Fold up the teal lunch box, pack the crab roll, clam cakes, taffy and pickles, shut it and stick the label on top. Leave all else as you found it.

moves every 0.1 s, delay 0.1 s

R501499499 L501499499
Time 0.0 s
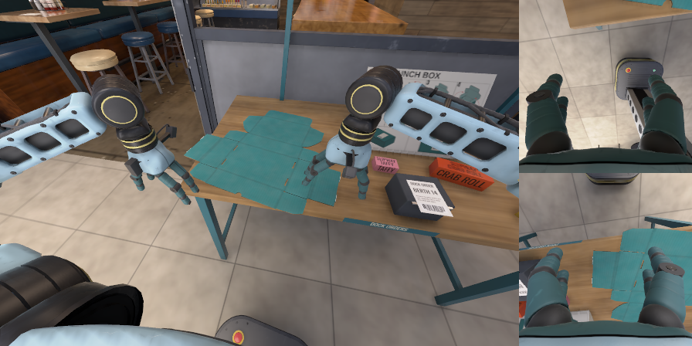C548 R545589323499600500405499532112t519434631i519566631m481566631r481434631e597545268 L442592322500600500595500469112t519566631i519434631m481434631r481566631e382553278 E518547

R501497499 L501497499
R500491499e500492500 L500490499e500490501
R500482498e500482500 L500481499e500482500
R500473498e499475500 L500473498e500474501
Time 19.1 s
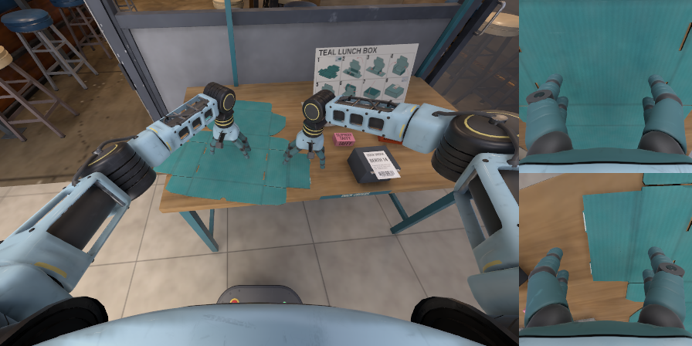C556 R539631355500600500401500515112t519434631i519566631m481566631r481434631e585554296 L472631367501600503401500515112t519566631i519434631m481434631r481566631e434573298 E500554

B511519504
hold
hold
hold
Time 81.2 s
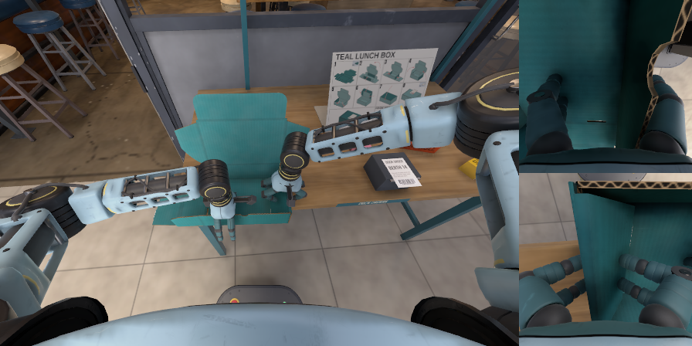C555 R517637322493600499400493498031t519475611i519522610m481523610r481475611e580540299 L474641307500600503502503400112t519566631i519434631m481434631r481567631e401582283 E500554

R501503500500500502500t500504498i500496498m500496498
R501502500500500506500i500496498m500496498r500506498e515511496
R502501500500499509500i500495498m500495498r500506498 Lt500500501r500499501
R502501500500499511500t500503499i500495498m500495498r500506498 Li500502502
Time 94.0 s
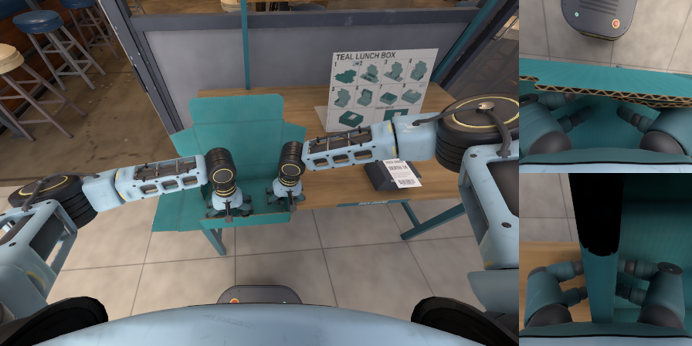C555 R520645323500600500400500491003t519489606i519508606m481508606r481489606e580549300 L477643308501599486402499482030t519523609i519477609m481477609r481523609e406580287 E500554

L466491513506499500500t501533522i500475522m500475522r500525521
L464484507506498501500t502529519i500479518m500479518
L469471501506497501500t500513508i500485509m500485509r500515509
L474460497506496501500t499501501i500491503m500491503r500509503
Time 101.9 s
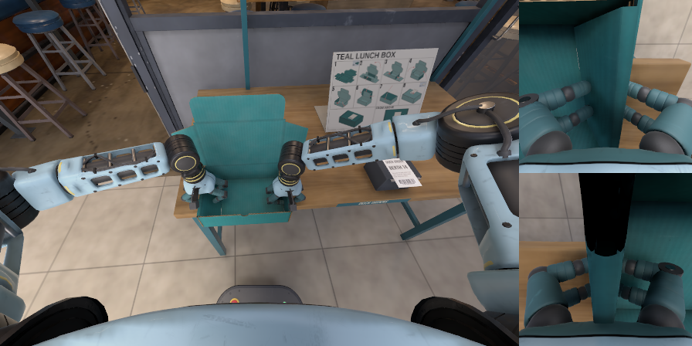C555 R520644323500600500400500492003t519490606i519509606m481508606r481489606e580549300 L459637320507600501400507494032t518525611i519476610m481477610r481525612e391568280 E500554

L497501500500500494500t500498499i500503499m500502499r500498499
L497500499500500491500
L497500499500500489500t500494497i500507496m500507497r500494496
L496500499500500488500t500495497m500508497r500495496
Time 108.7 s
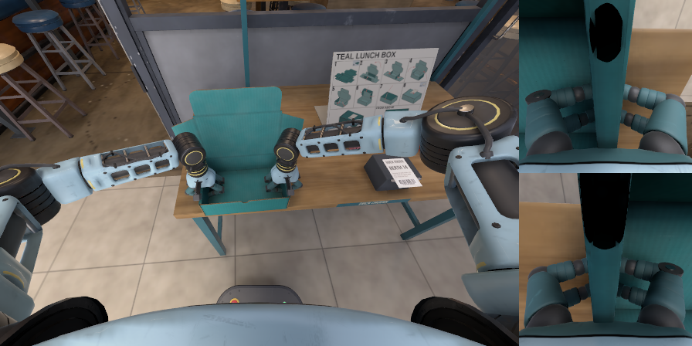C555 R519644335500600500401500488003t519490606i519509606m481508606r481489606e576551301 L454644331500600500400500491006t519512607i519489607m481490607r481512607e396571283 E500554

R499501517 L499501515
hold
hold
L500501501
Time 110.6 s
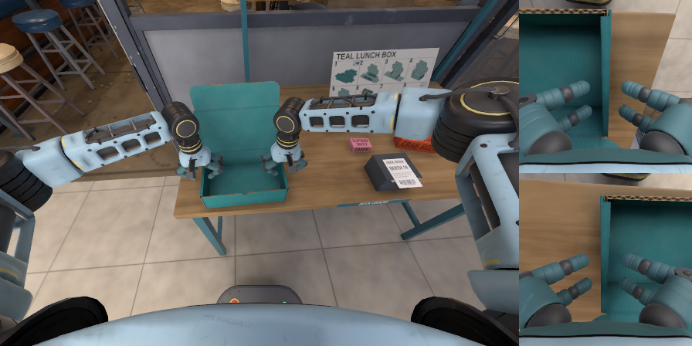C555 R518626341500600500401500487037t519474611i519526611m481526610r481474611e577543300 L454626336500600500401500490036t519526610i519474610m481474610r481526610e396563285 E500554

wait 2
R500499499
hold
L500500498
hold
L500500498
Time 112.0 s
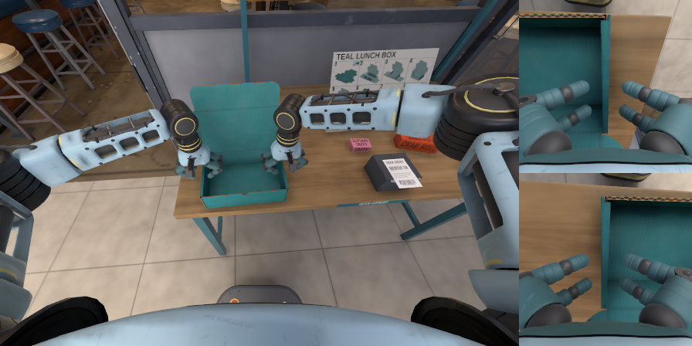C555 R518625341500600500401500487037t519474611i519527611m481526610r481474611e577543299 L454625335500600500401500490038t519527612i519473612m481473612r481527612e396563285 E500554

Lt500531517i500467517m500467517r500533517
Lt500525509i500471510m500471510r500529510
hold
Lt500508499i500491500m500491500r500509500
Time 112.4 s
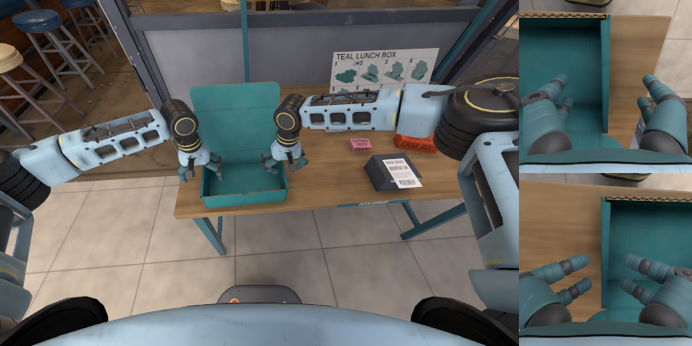C555 R518625341500600500401500487037t519474611i519527611m481526610r481474611e577543299 L453625335500600500401500490105t519560632i519439631m481439631r481561631e396563285 E500554

Lt500504500
Lt500503500
Rt500498502i500502502m500502502r500498502
Rt500490512i500510512m500511512r500489512
Rt500477518i500524519m500525519r500475519
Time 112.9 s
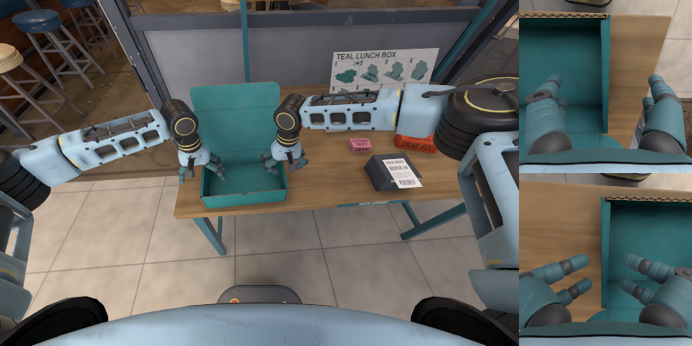C555 R518625341500600500401500487038t519473611i519527611m481526611r481474611e577543299 L454625335500600500401500490112t519566631i519434631m481434631r481566631e396563285 E500554

Rt500469517i500533518m500534518r500467518
Rt500474509i500528510m500529510r500472510
Rt500486503i500519503m500518503r500482503
Rt500492500m500508500r500491500
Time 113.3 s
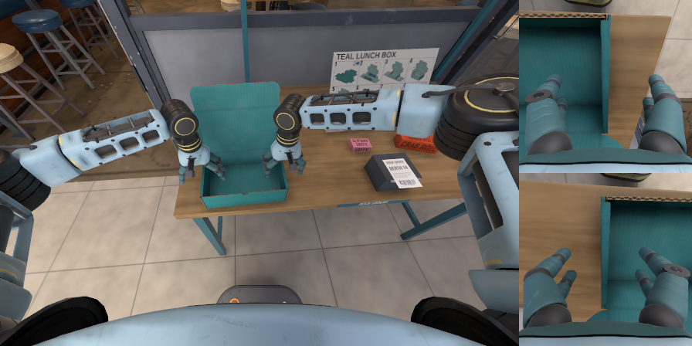C555 R518625341500600500401500487100t519442631i519557632m481558631r481443631e577543299 L454625335500600500401500490112t519566631i519434631m481434631r481566631e396563285 E500554

hold
hold
R501497499 L500497499
R501491499e499493500 L500491499e501492501
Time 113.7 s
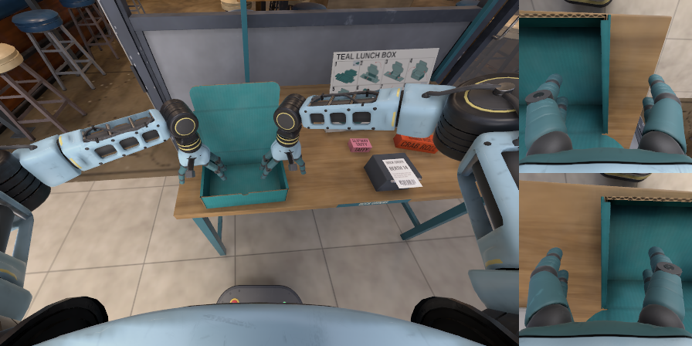C555 R518625341500600500401500487112t518434631i519567632m481566631r481434631e577543299 L454625335500600500401500490112t519566631i519434631m481434631r481566631e396563285 E500554

R501482499e499485500 L500482499e501483501
R500474499e499477500 L501473499e501476501
R500469498e500474500 L501468499e501473501
R500470498e499474500 L501469499e501473501
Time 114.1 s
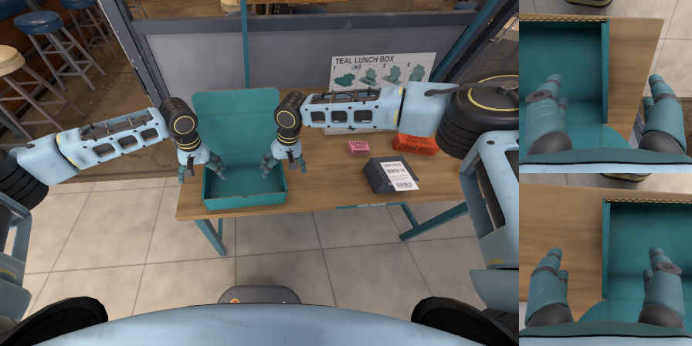C555 R518624341500600500401500487112t518433631i519567632m481566631r481434631e577543299 L453624335500600500401500490112t519566631i519434631m481434631r481566631e396564285 E500554

R501473499e499476500 L500473499e501475501
R501477499e499479501 L500477499e501478501
R501478499e499479501 L500478499e501478501
R501483499e498481501 L500483499e502479501
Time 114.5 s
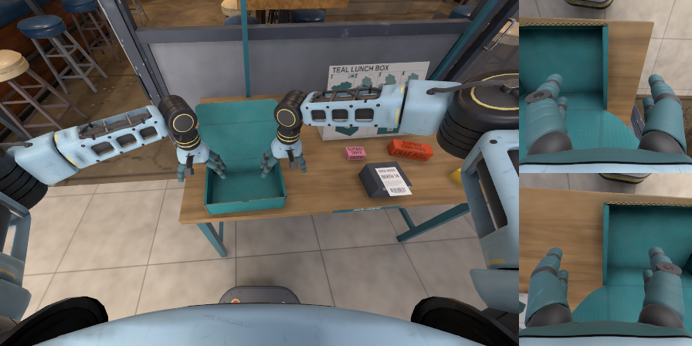C555 R518623341500600500401500487112t518433631i519567632m481566631r481434631e577542299 L453623335500600500401500490112t519566631i519434631m481434631r481566631e396563285 E500554

Re498487501
R500496499 L501496499
hold
hold
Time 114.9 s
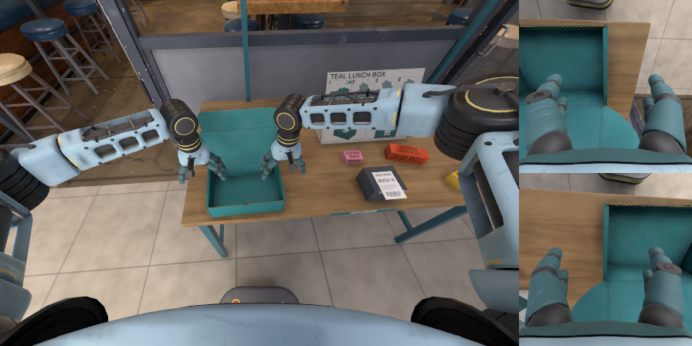C555 R518625341500600500401500487112t518433631i519567632m481566631r481434631e577543299 L453625335500600500400500490112t519566631i519434631m481434631r481566631e396563285 E500554

hold
R517500496500508500500t500509500i500491500m500492500r500509500 L487497493
R535501494500516500500t500507501i500493502m500494502r500507502 L473495486
R555503491500526500500t500515504i500476505m500476505r500524505 L458492479
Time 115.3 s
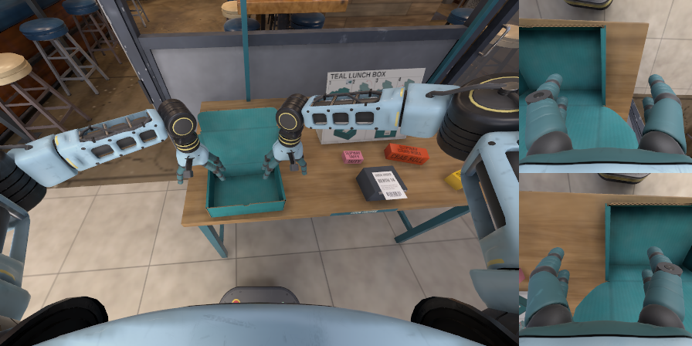C555 R521625340500600500400500492108t518438632i519562632m481562632r481438632e578542299 L451625334500600500401500490112t519566631i519434631m481434631r481566631e395562284 E500554

R568504489500532500500t500503499i500498499m500497499r500502499e548495477 L449491475
R576504488500536500500t500500498i500503497e551495471 L447491475
R579504488500538500500i500507496m500506496r500493496e551499466 L450492476
R580505488500539500500t500500499i500501498m500501498r500499498e550508462 L459493480
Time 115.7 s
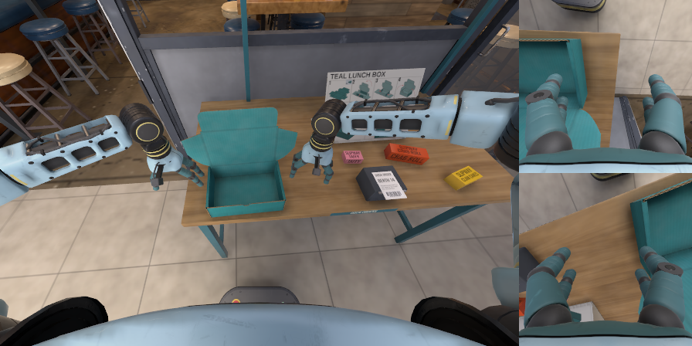C555 R544626337500600500404500529097t519444632i519557632m481556632r481444632e594541292 L434622327500600501401500490112t519566631i519434631m481434631r481566631e384560272 E500554

R580505488500539499500i500498500m500499500r500501500e547511458 L469495485
R580505488500539499500t500516501i500478502m500477502r500522502e542515457 L482497491
R580505488500539499500t500501500i500498500m500499500r500501500e537518456
R581505488500539499500i500502499e530514458
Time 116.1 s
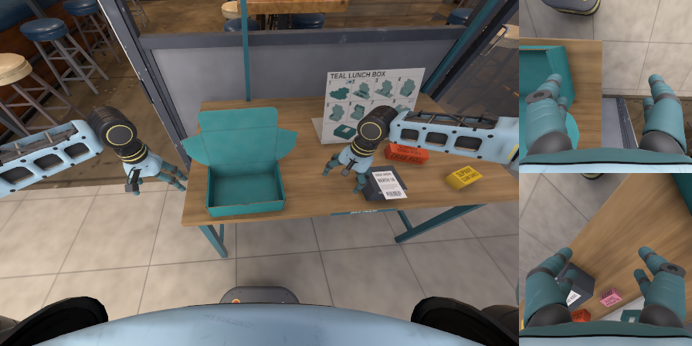C555 R571628334499600501427499569081t519451632i519548633m481547633r481452633e611544278 L424620323500600500400500490112t519566631i519434631m481434631r481566631e378557262 E500554

R582505487500539499500
R580505487500538499500
R580505488500538499500
R579505488499538499500
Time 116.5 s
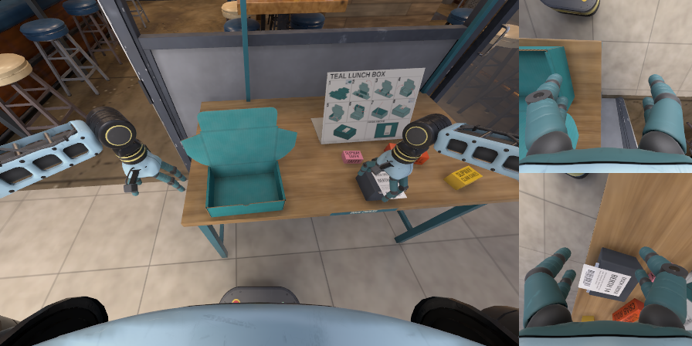C555 R598630330499600501465499594093t519445631i519554631m481554631r481445631e620548263 L424620322500600500400500490112t519566631i519434631m481434631r481566631e377557262 E500554

R580505488500539499500
R579504488500539499500
R578504488500538499500
R572504489500535499500e501501500
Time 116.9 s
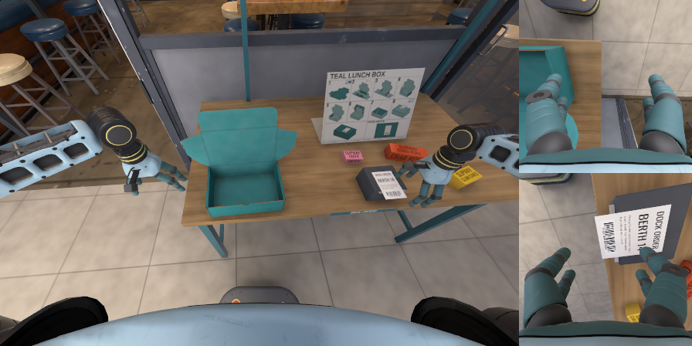C555 R625632326499600500511500599093t519445631i519554631m481554631r481445631e624551254 L424620323500600500401500490112t519566631i519434631m481434631r481566631e377557262 E500554

R564503490500531499500e499500506
R550502493500524499500e497500509
R536501495500518499500e496501509
R520500497501510499500
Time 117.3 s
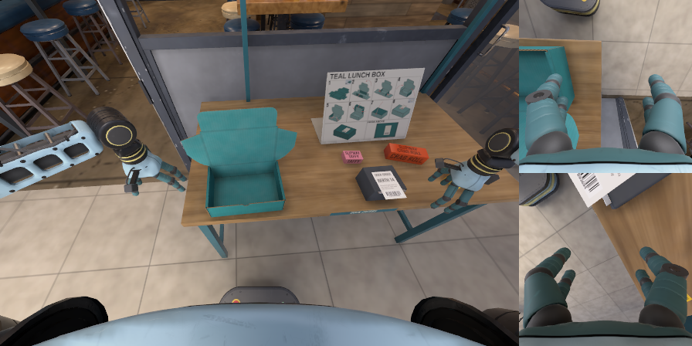C555 R646633323499600500545501589093t519445631i519554631m481554631r481445631e623552255 L424620323500600500401500490112t519566631i519434631m481434631r481566631e377557262 E500554

R509499499
hold
R500499499500500499500
R499499499
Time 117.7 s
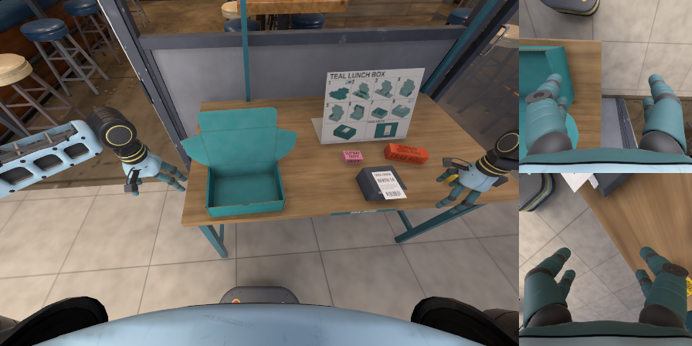C555 R650634323499600500550500587093t519445631i519554631m481554631r481445631e623552256 L424620323500600500401500490112t519566631i519434631m481434631r481566631e377557262 E500554

hold
hold
L499499499
L498499499
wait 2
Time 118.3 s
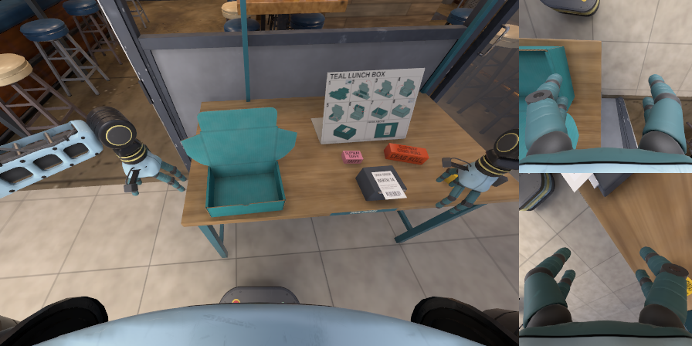C555 R650634323500600500550500587093t519445631i519554631m481554631r481445631e623552256 L424620323500600500400500490112t519566631i519434631m481434631r481566631e377557262 E500554

L499500499
hold
hold
B501497503
B504488510
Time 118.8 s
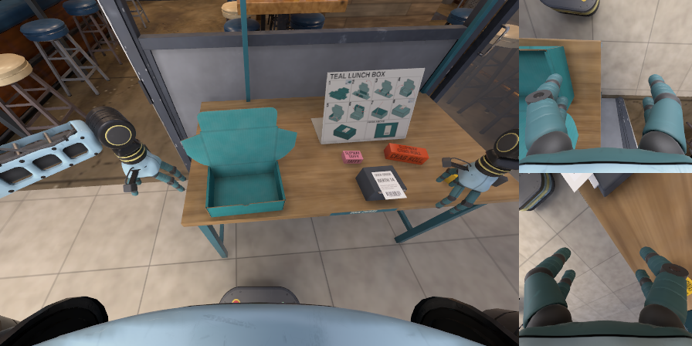C555 R650634323500600500550500587093t519445631i519554631m481554631r481445631e623552256 L424620323500600500401500490112t519566631i519434631m481434631r481566631e377557262 E500554

B509475521
B514463531
B519454539
B521448544
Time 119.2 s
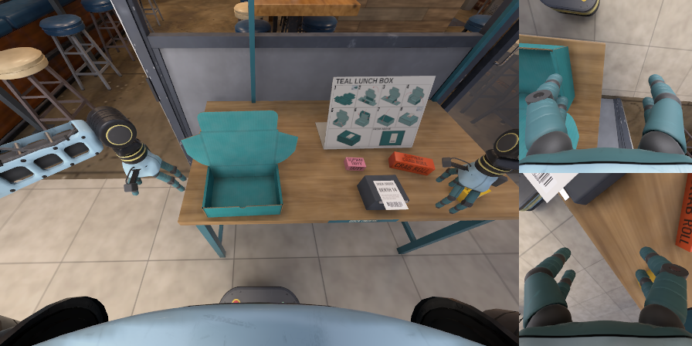C555 R651633323500600500550500587093t519445631i519554631m481554631r481445631e622552254 L424620323500600500401500490112t519566631i519434631m481434631r481566631e377557264 E500554

B522445546
B521446545
B520451542
B517458536
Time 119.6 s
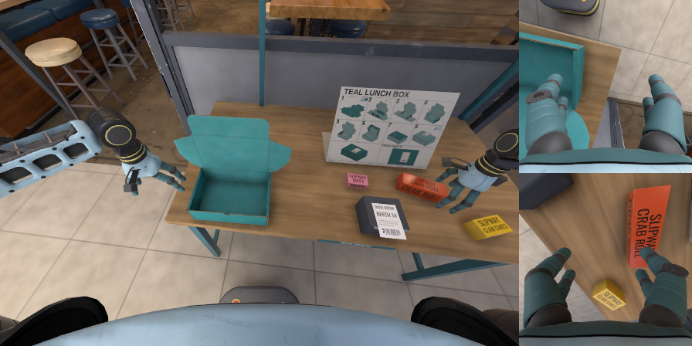C555 R650634323500600500550500587093t519445631i519554631m481554631r481445631e620552253 L423620323500600500401500490112t519566631i519434631m481434631r481566631e374557263 E500554

B512468527
B507481517
B503493507
hold
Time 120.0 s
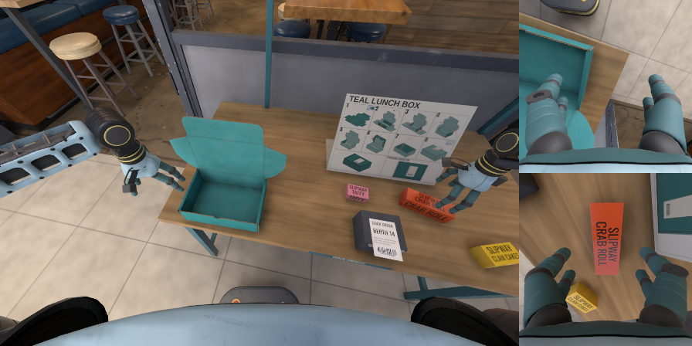C556 R649634322500600500550500587093t519445631i519554631m481554631r481445631e621552254 L422620322500600500401500490112t519566631i519434631m481434631r481566631e375557261 E500554

hold
hold
hold
hold
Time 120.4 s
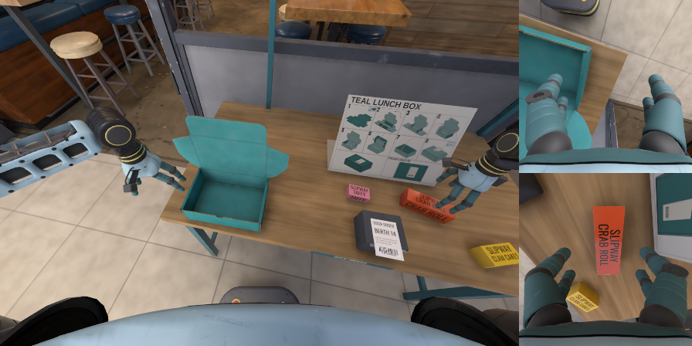C555 R650633323500600500550500587093t519445631i519554631m481554631r481445631e624552256 L424620323500600500401500490112t519566631i519434631m481434631r481566631e378557262 E500554

hold
hold
R498501499t500501500m500499500
R499513500t500505500i500496500m500495500r500504500
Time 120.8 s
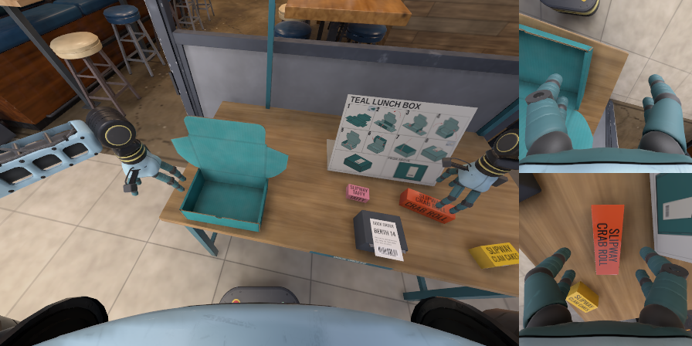C555 R650634323500600500550500587093t519445631i519554631m481554631r481445631e623552256 L424620323500600500401500490112t519566631i519434631m481434631r481566631e377557262 E500554

R499528502500501500500
R499539502t500505500i500496500m500495500r500504500
R499543501t500505500i500496500m500495500r500504500
R499540500t500505500i500496500m500495500r500504500
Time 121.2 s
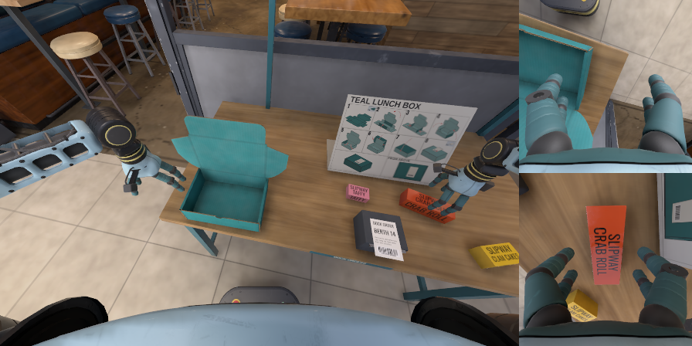C555 R650643324500600500551500586084t519451631i519551631m481550631r481449631e621554260 L424620323500600500401500490112t519566631i519434631m481434631r481566631e377557262 E500554

R499534499t500505500i500496500m500495500r500504500
R498522499t500505500i500496500m500495500r500504500
Rt500505500i500496500m500495500r500504500
Rt500505500i500496500m500495500r500504500
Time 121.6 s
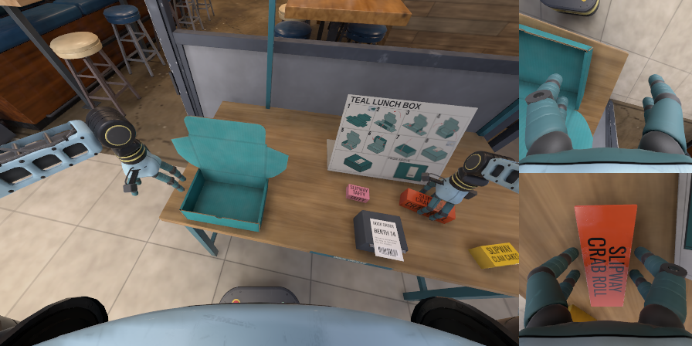C555 R650654324500600500551500586073t519457631i519546631m481544631r481453631e618560265 L424620322500600500401500490112t519566631i519434631m481434631r481566631e377557262 E500554

Rt500505500i500496500m500495500r500504500
Rt500505500i500495500m500495500r500505500
Rt500505500m500495500
Rt500505500i500495500m500495500r500505500
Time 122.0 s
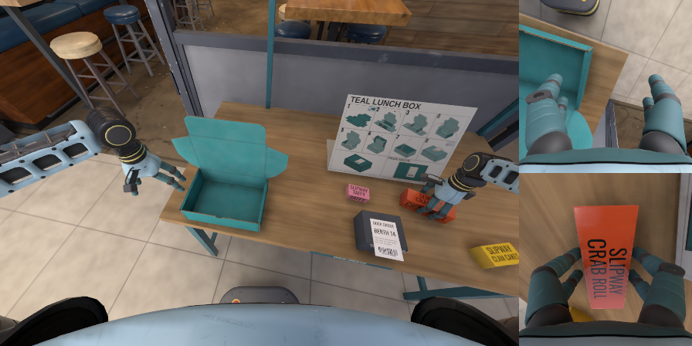C555 R650655324500600500551500586063t519463631i519542631m481539631r481458631e618561266 L424620322500600500401500490112t519566631i519434631m481434631r481566631e377557262 E500554

Rt500505500i500495500m500495500r500505500
Rt500505500i500495500m500499500r500505500
Rt500500499i500495500r500505500
Rt500499500i500495500r500505500
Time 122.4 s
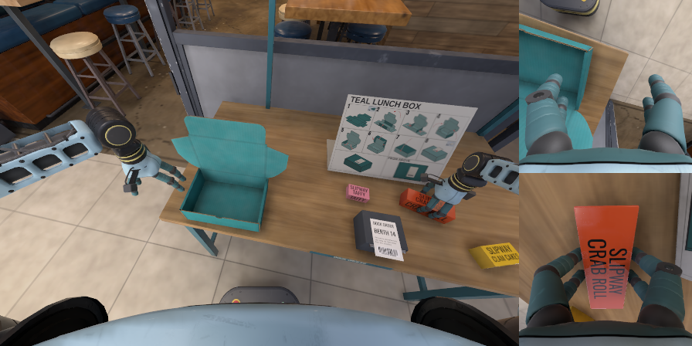C555 R650655324500600500551500586054t519467631i519537631m481537631r481463631e618561266 L424620322500600500401500490112t519566631i519434631m481434631r481566631e377557262 E500554

Ri500500499r500505500
Ri500501500r500505500
Rt500502500i500498500m500498500r500502500
Rt500505499i500491499m500492499r500507499
Rt500508498i500486498m500487498r500512497
Rt500509498i500485498m500485498r500514497
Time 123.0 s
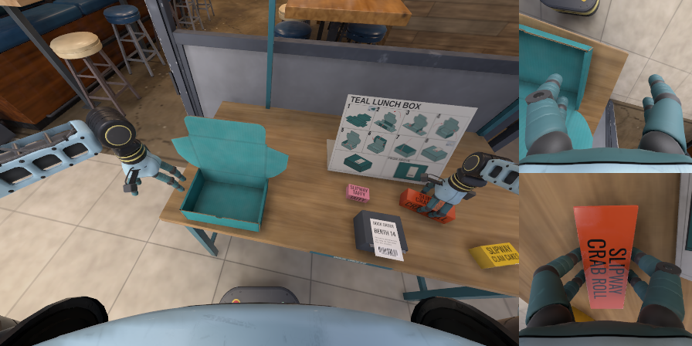C555 R650655324500600500551500586052t519467631i519535631m481535631r481467631e618561266 L424620322500600500401500490112t519566631i519434631m481434631r481566631e377557262 E500554

hold
Rm500487498
hold
R499498499
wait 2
R499488498
R499477498
R499462499
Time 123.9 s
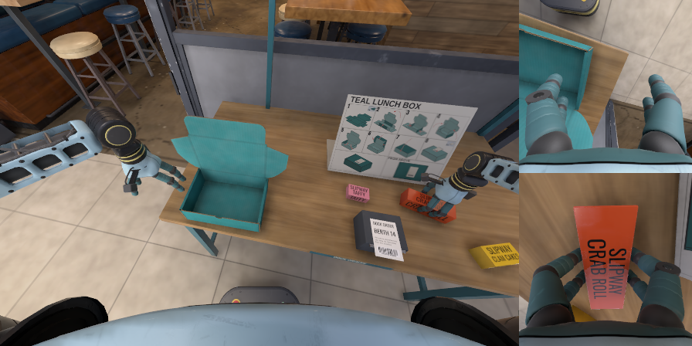C555 R650653324500600500551500586051t519468630i519534631m481535631r481468631e618560265 L423620322500600500401500490112t519566631i519434631m481434631r481566631e377557261 E500554

R495452498
R478449493500499500500
R458451486500497500500
R441456481500496500500
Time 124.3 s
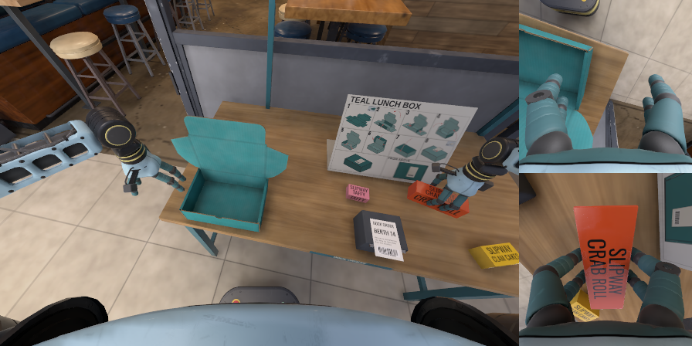C555 R646638322500600500550500586050t519468630i519534631m481535631r481468631e622554257 L423620322500600500401500490112t519566631i519434631m481434631r481566631e377557261 E500554

R432461479500496500500
R427465479500496500500
R426468479500496500500
R424472480500495500500
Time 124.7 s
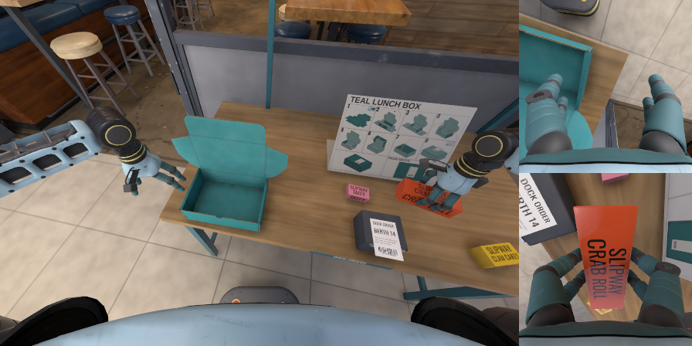C555 R623625316501600501546499589051t519468630i519534631m481535631r481468631e626553242 L424620323500600500401500490112t519566631i519434631m481434631r481566631e377557262 E500554

R423475482499495501500
R421478484499495501500
R419482487499495501500
R417486490500495501500
